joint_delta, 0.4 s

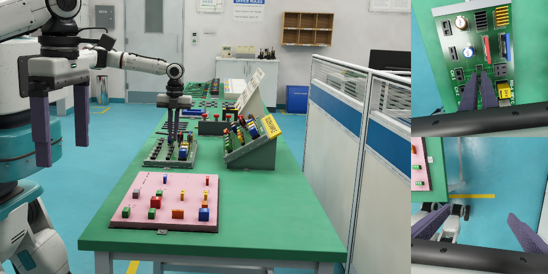R joints 111 66 -82 117 -69 110 -126, 360 -301 1061, 0 0 -100, 0 -100 0, 128. L joints 65 97 -74 90 93 -83 -88, 322 603 868, -3 0 -100, 99 15 -3, 8. Torso joints 333. Base. Camera 753 -1013 1280, -18 96 -24, 98 19 3

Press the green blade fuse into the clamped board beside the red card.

R500493499497500500503500 L480489478486501541495492 B500500500
